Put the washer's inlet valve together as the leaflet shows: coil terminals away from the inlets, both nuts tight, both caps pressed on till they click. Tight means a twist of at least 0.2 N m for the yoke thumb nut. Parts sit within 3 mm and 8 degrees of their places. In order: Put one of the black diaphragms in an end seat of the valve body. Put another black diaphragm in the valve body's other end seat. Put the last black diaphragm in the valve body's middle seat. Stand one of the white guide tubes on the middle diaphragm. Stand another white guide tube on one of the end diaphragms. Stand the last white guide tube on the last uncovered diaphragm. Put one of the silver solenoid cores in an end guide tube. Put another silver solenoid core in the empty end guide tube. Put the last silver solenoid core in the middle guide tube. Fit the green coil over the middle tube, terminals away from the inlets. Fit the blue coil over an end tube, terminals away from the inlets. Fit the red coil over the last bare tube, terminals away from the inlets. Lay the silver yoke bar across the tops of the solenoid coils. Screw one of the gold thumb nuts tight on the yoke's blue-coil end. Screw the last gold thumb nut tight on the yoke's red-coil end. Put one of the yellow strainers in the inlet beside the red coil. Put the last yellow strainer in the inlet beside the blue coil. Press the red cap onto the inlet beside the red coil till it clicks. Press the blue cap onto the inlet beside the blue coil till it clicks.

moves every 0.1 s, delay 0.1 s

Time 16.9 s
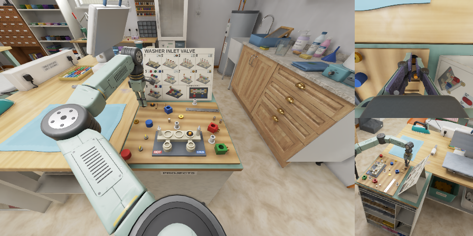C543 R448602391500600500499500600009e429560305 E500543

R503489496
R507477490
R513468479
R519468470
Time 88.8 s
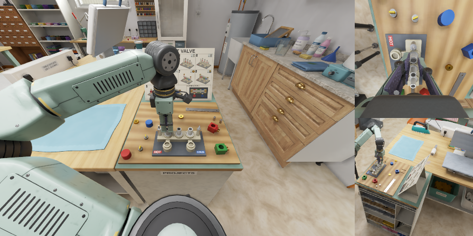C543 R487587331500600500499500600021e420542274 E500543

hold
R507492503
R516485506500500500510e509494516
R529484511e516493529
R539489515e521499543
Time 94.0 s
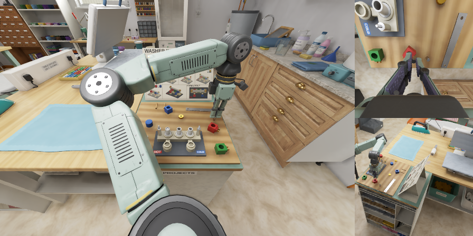C543 R533582345500600501499499600009e447542313 E500543

R459491475
R462495476
R468499480
R475503485
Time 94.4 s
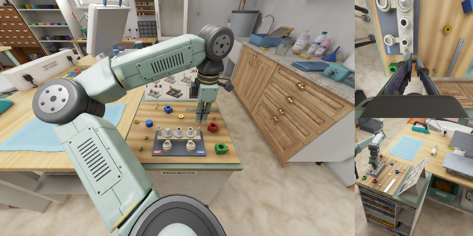C543 R516579335500600501499499600009e434544302 E500543

R484506491
R492506495
R497504498
hold
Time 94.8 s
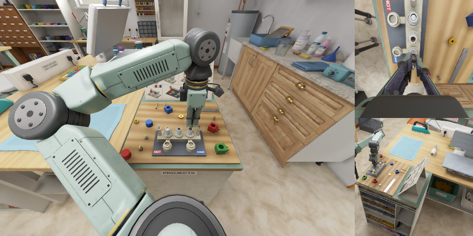C543 R510581331500600500499500600009e430547298 E500543

hold
hold
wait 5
R500501500
R500502500
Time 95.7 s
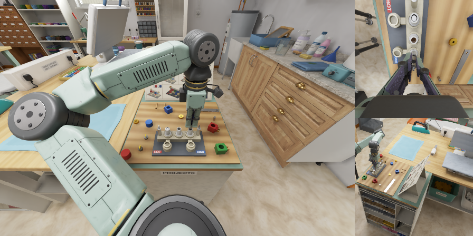C543 R510581331500600500499500600009e430547298 E500543

R500504500
R500504500
R500504500
R500503500
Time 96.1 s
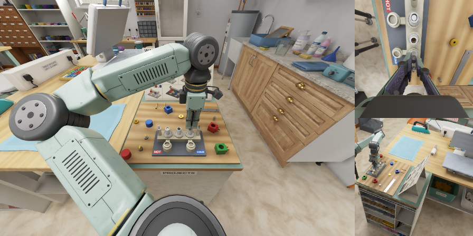C543 R510583331500600500499500600009e430548299 E500543

R500502500
hold
hold
R500503500
R500506500
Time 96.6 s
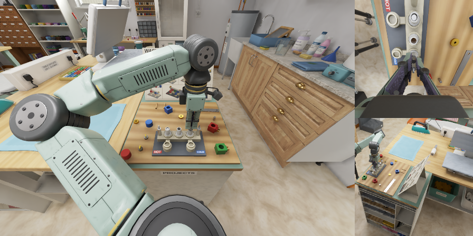C543 R510583331500600500499500600009e430548299 E500543

R500506500
R500505500
R500504500
R500503500500500500511
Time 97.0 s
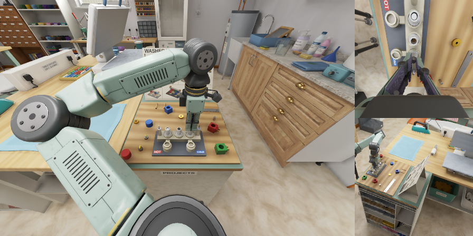C543 R510586331500600500499500600009e429549299 E500543

hold
hold
hold
hold
